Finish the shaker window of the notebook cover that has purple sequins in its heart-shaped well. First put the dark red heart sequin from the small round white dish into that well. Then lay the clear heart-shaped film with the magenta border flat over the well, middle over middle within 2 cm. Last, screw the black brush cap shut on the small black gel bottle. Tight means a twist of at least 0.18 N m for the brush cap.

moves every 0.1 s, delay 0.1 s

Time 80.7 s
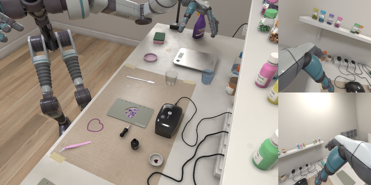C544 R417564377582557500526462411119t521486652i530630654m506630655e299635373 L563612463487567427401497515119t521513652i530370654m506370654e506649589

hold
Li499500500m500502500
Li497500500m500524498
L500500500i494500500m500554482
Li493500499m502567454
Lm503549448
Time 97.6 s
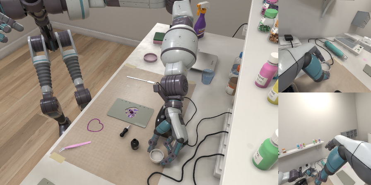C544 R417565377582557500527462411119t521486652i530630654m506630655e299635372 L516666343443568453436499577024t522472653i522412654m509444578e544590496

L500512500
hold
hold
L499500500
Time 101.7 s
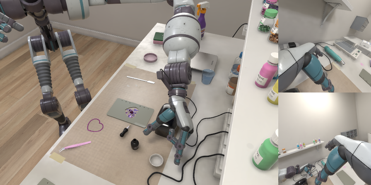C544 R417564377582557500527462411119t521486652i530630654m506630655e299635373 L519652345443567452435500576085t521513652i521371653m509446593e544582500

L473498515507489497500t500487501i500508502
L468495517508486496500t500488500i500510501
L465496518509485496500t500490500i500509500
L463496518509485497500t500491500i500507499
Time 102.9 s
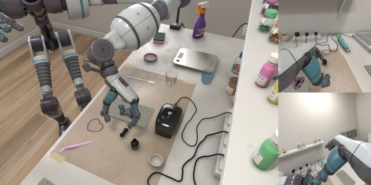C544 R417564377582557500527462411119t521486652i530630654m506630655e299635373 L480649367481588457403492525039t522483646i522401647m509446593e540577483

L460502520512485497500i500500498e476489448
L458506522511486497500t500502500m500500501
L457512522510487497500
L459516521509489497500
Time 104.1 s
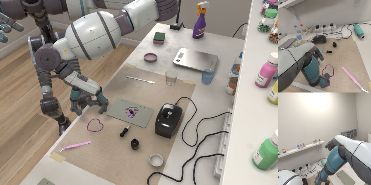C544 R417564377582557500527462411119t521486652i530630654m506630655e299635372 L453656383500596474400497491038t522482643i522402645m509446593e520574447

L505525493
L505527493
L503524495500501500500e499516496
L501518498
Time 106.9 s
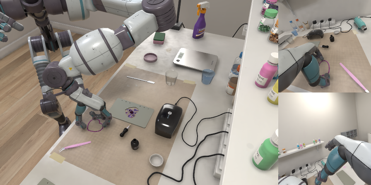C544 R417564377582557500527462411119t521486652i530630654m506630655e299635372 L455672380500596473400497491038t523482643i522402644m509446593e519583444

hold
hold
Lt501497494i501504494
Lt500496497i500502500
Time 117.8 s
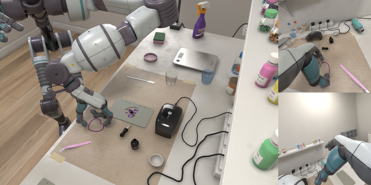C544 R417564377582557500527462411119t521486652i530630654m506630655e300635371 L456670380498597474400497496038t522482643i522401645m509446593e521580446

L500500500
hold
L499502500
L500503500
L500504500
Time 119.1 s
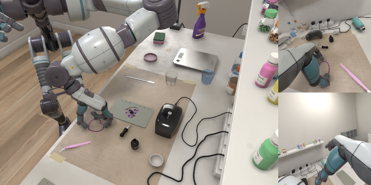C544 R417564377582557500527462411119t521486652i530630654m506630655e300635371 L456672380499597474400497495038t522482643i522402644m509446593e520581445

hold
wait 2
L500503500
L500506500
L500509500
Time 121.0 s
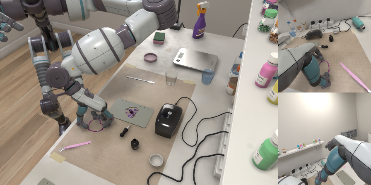C544 R417564377582557500527462411119t521486652i530630654m506630655e300635371 L456674380499597474400497495035t524480639i523404640m509446586e520581445

hold
Lm500500496
L500503499
L501495499m500499497
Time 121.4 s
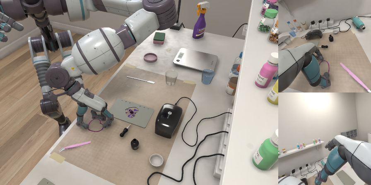C544 R417564377582557500527462411119t521486652i530630654m506630655e300635371 L456674380499597474400497495035t524480639i523404640m509446582e520581445

L502487499500501500500
L503480501500503500500m500498499
L505474503500505500500m500499499
L509466505500508501500t501495499e515483525
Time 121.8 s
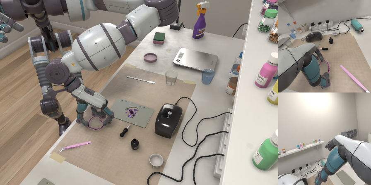C544 R417564377582557500527462411119t521486652i530630654m506630655e300635371 L457668380498597474400497498035t523480640i523404641m509445580e521578447

L514464506500511501500
L518470509500515500500
L521482511500518500500
L522492511500520500500
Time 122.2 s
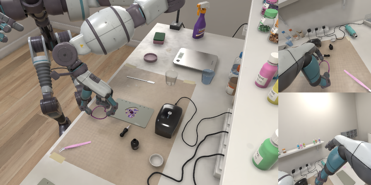C544 R417564377582557500527462411119t521486652i530630654m506630655e299635372 L462655383493597475401497515035t524480640i523404641m509444579e528571459

L521499511500520501500
L521501511500519500500
L521500510499519500500e521512554
L521500510499519500500i500501499
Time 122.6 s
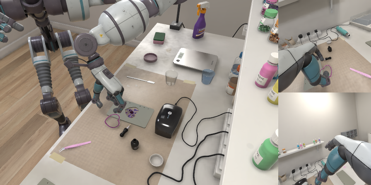C544 R417564377582557500527462411119t521486652i530630654m506630655e299635372 L471654387487597478409497542029t524476639i524409640m509444579e537571479

L518501509499515501500t499503498i499496500m500501514
L510500505499508501500t500501500i500499500m500501512
Lt500503499i500497500
L499500499t500501499m500500503
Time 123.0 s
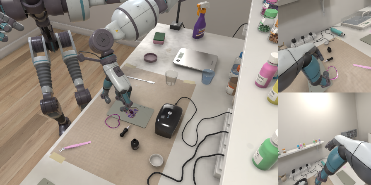C544 R417564377582557500527462411119t521486652i530630654m506630655e300635371 L476654390483596480418497557030t523477638i524407640m509446591e543575496

L500500499500500500500t500498499i500501500m500500501
L499503499502500499500t500499501i500501501
L497507497505499497500t499502505i499498504
L493512493508498495500t498506508i498495506m500500501
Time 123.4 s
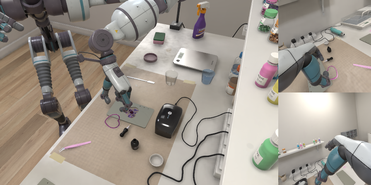C544 R417564377582557500527462411119t521486652i530630654m506630655e300635371 L476655390484597482418497557030t524476638i524407640m509446592e543575496

L490516490511497493500t498505506i498494506
L490518490512497492500t498503503
L491518490512497492500
L494518493508498494500
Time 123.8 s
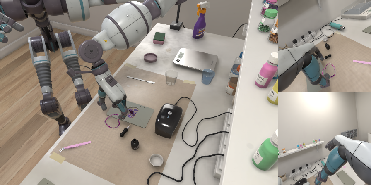C544 R417565377582557500527462411119t521486652i530630654m506630655e300635371 L473661387493600496416497553039t521482645i522400647m509446593e537571479

L498518495504499497500t501501501
L501513498t501502501
R501500501 L502506500
hold
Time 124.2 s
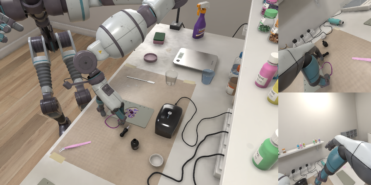C544 R417564377582557500527462411119t521486652i530630654m506630655e300635371 L472667385497600501415497552040t522483646i522400647m509446593e533571469

L500500500
R500500500 Lt500501501i500500501
L499501500t500501503i500499503
L499503500501500500500
L499505500e499504497
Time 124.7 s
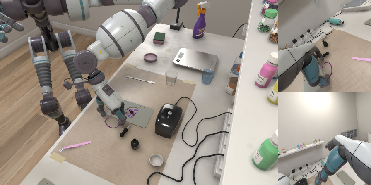C544 R417564377582557500527462411119t521486652i530630654m506630655e300635371 L472668385497600501415497552042t522485647i522400648m509446593e533571469

Re500500500 L499506500e500506498
L500505500
L500502499
L500505501
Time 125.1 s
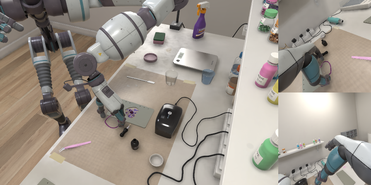C544 R417564377582557500527462411119t521486652i530630654m506630655e300635371 L472669385497600502415497552042t522485649i522399650m509446593e533572468

L500504500
L500504500
L500500500
hold
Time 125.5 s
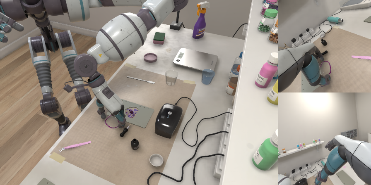C544 R417564377582557500527462411119t521486652i530630654m506630655e300635371 L472671385498600502415497552042t522485649i522399650m509446593e533573467

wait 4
L500502500
L500505500
L500507500
L500508500i500499500
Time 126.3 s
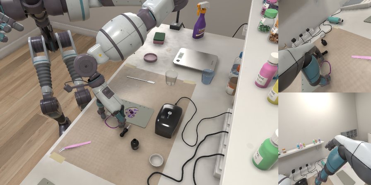C544 R417564377582557500527462411119t521486652i530630654m506630655e300635371 L472671385498600502415497552042t522485649i522399650m509446593e533573467

L500508500
hold
Lt499500500
Lt498500500i500498501
Lt500499497i501501497
L500508500t502495491i502504492
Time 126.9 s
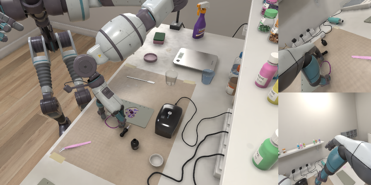C544 R417564377582557500527462411119t521486652i530630654m506630655e300635371 L472671385499600501414499552042t521485649i521400649m509446593e533573467

L500508500i502505492
L500506500t502496492i501505492
L499503501t500498499i500501500
Lt500497500i500503499m500500498
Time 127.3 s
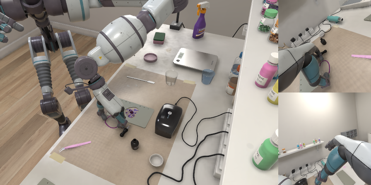C544 R417565377582557500527462411119t521486652i530630654m506630655e300635371 L472673385498600502415497552034t523480640i523405640m509446593e533574466

Lt500496500i500504499m500501496
Li501504498
Lm500500496
Lm500500496
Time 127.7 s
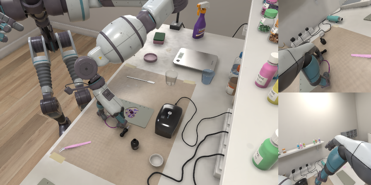C544 R417564377582557500527462411119t521486652i530630654m506630655e300635371 L472673386497600502415497552032t523479639i524406639m509447589e533574466

Lm500500496
Lm500500496
hold
Lm500500497
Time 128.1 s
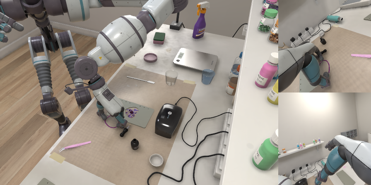C544 R417564377582557500527462411119t521486652i530630654m506630655e300635371 L472673386497600502415497552032t523479639i524406639m509446585e533574466

hold
Lm500499498
hold
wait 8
L500499500
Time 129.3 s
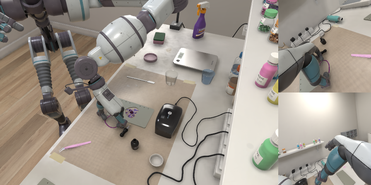C544 R417564377582557500527462411119t521486652i530630654m506630655e300635371 L472673386497600502415497552033t523479639i524406639m509445581e533574466

L500498500
L500496500
L500494500
L501492500
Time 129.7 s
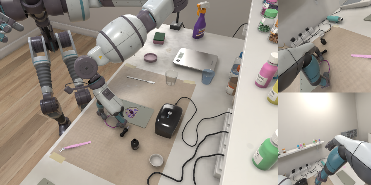C544 R417564377582557500527462411119t521486652i530630654m506630655e300635371 L472672386497600502415497552033t523479639i524406639m509445581e533574467

L503492501500502500500
L505493503500504500500
L510496507500507500500
L514499510500509500500
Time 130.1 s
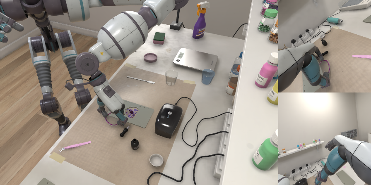C544 R417564377582557500527462411119t521486652i530630654m506630655e300635371 L473669386498600502417497555033t523479639i524406639m509445581e534572469

L518500513500512500500
L521500514500515500500
L524500515499516500500
L524500516499515500500e516511553
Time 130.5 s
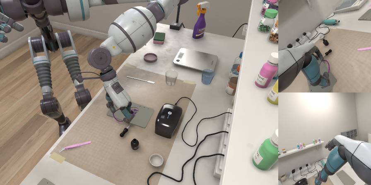C544 R417564377582557500527462411119t521486652i530630654m506630655e300635371 L481669391499600503428497569033t523479639i524406639m509445581e539573483

L521500514500513500500
L517501512500511500500
L512501509500509501500
L509499506500506501500
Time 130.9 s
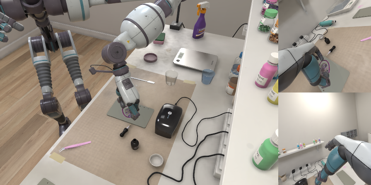C544 R417564377582557500527462411119t521486652i530630654m506630655e300635371 L489670397499600503442498581033t523479639i524406639m509445581e544576501

hold
L502500501500501500500
hold
hold
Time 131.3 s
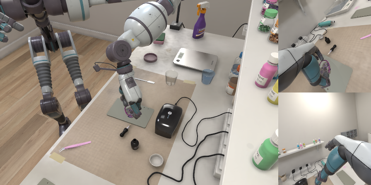C544 R417564377582557500527462411119t521486652i530630654m506630655e300635371 L491669398499600503445497584033t523479639i524406639m509445581e545577507

L499500500499499501500
L499502500497498504500
L500503500495497508500
L501504500496498507500
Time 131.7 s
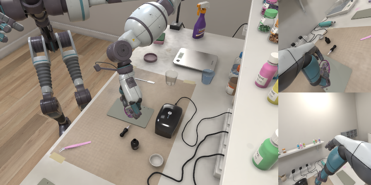C544 R417564377582557500527462411119t521486652i530630654m506630655e300635371 L490670398495600500444497583033t523479639i524406639m509445581e545578508

L501504500
L500504500499500500500
L500504500
L500503500
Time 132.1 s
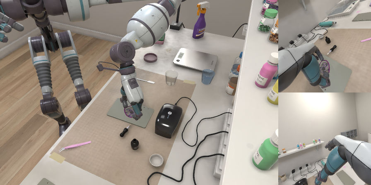C544 R417564377582557500527462411119t521486652i530630654m506630655e300635371 L491671398491600497443497582033t523479639i524406639m509445581e545580511

L500503500
hold
L500502500
L500503500
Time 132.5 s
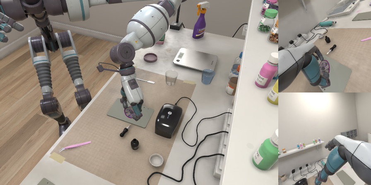C544 R417564377582557500527462411119t521486652i530630654m506630655e300635371 L491672398491600497443497582033t523479639i524406639m509445581e545581511

L500500500
hold
hold
hold
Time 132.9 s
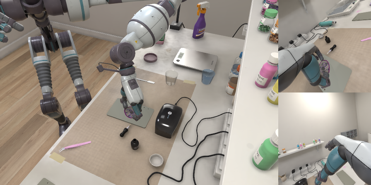C544 R417564377582557500527462411119t521486652i530630654m506630655e300635371 L491672398491600497443497582033t523479639i524406639m509445581e545581511

hold
hold
hold
hold
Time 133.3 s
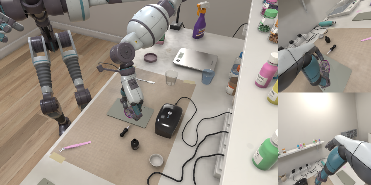C544 R417564377582557500527462411119t521486652i530630654m506630655e300635371 L491672398491600497443497582033t523479639i524406639m509445581e545581511

Li500503500
L500499500t499500503i499500504m500500505
L500498500t498503506i499497507m500500508
L500497500t499505506i498495507
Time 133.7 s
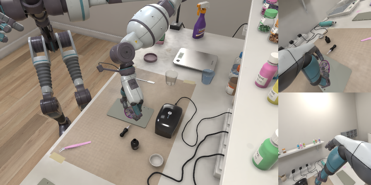C544 R417564377582557500527462411119t521486652i530630654m506630655e300635371 L491672398491600497443497582032t523478640i524406640m509445582e545581511

L500497500t497505504i498493505m500500507
L501496500t498503501i498493504m500500505
L501492500t500501500i499494503
L500486500t502501500i499496501
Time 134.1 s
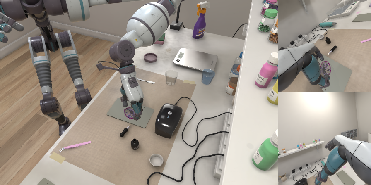C544 R417565377582557500527462411119t521486652i530630654m506630655e300635371 L491670398491600497443498582040t520483646i522399648m509446592e545580511

L500479500i500501499
L500475500
L500475500i500502499
L500478500i500501499
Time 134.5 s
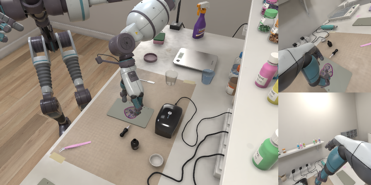C544 R417564377582557500527462411119t521486652i530630654m506630655e300635371 L491661398491600497443498582041t522484646i522399648m509446593e545578514

L500483500
L500488500
L500494500
hold
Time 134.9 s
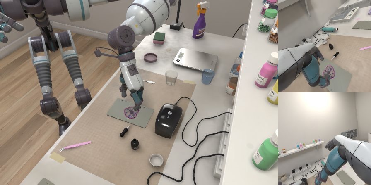C544 R417564377582557500527462411119t521486652i530630654m506630655e300635371 L491655398491600497443498582041t522484646i522400647m509446593e545575515

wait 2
Rm500499500
Ri497500500m500482500
Ri494500500m500450485
Ri493500499m502433457
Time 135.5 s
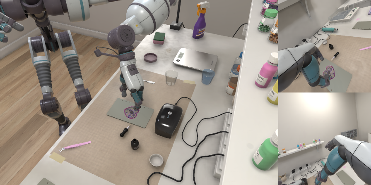C544 R417564377582557500527462411119t521486652i530630654m506629655e300635371 L491655398491600497443497582041t522484646i522400647m509446593e545575515

Ri494500499m503446442
Rm503474455
Ri499500500
Rm500498493
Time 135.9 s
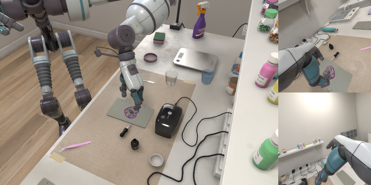C544 R417564377582557500527462411086t521486652i522629653m508556600e300635371 L491655398491600497443497582041t522484646i522400647m509446593e545575515

hold
Rm500500499
Lt500501501i500499501
Lt500507504i499492505
Lt501516507i499481507
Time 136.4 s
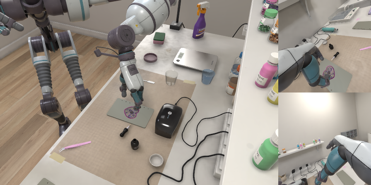C544 R417564377582557500527462411085t521486652i522629653m509554593e300635371 L491655398491600497443497582042t522485646i522399648m509446593e545575515

Lt500522506i500477505
Lt495521502i501481501
Lt499514500
Lt500507499i500496499
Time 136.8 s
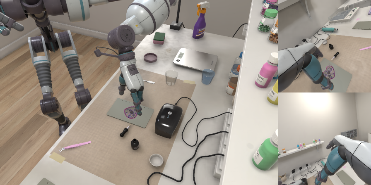C544 R417564377582557500527462411085t521486652i522629653m509554593e300635371 L491655398491600497443497582080t520509653i521373653m509446593e545575515

Li500499500
hold
hold
R505510498501498501500t500503501i500490502 L503500495499502503500t500495501i500502501
R510521497502496502500t500507502i500487502 L507500490498504506500t500492502i500506502
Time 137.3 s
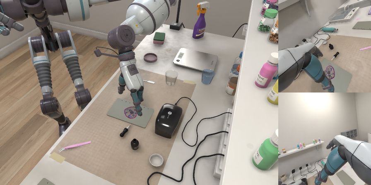C544 R417564377582557500527462411085t521486652i522629653m509554593e300635371 L491655398491600497443497582085t521513652i521371653m509446593e545575515

R514530495502494503500t500510501i500485501 L511500487497505508500t500489501i500509502
R514531495503493502500t500511501i500488500 L511499486496506508500t500489500i500510501
R514532495503493502500t500511500i500489500e500524511 L510499486496506508500t500490500i500510500
R514532496503493503500t500510500i500490500e501522510 L510500486496506508500t500491499i500510499
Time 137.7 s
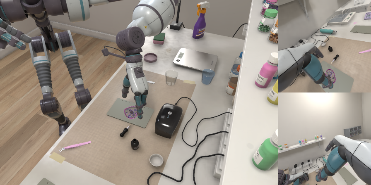C544 R422575375580560508534465413066t522497654i522612655m509554593e299642374 L494655393482598495449495586068t521502654i521381655m509446593e545577519

R515533495503493503500t500510500i500489500 L510500486497505508500t500490500i500510500
R516532495503493503500t500510500i500489500 L511500486496505508500t500489500i500510500
R515533495503494503500t500510500i500489500 L510500486496506508500t500489500i500510500e501507503
R515532495502494502500t500509499i501489500 L510500487496506508500t500490500i500511500e501508502
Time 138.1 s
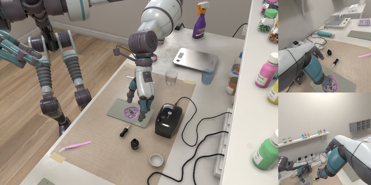C544 R428588374576563518544471415048t522509654i522599655m509554593e299650378 L497654387471595492457494590050t521490653i522393655m509446593e545578520

R515532495502493502500t500509499i501490500 L510500486496505508500t500490500i500511500
R515532495503493503500t499510500i500495500 L510500485496505508500t500498500i500504500m500500499
R515532494503493503500t500510500i500496500 L510500485497506508500t501488498i502513498m500500497
R515532495503494503500t500510500 L510500486497506509500t500501500i500502500m499500500
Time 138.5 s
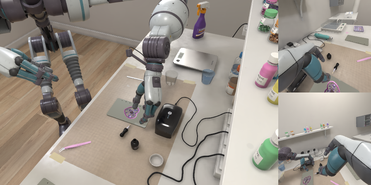C544 R434601372571565527553475419030t522520653i523587655m509554593e299656382 L500654381460591490465494593033t521479653i522406655m509446593e546581520

R515533495503494503500t500501500i500495500e506514508 L511500486496505509500t500498500m500500501
R515532495503494502500t501509498i502487497m500500497 L511500486496505508500
R515533495503493502500t500501500i500501500m499500500 L510500486496505508500
R515533495502493503500i500502500m500500501 L509500485496505508500
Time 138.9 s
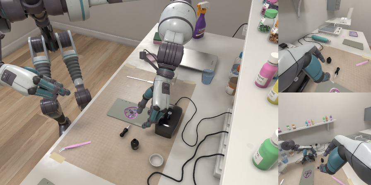C544 R440615371566566536561481423020t521528653i523581654m509554592e302661384 L504654375448585490473495596030t522477653i522408655m509446593e546582516

R515532495502493503500t500505500i500498500m500500499 L510500485496505508500
R516532495503494503500t499501501i499503501m500500501 L510501486497506508500
R515532495503494503500t500501500 L510501486497506508500
R515533495503493503500e513509504 L509500485496505508500
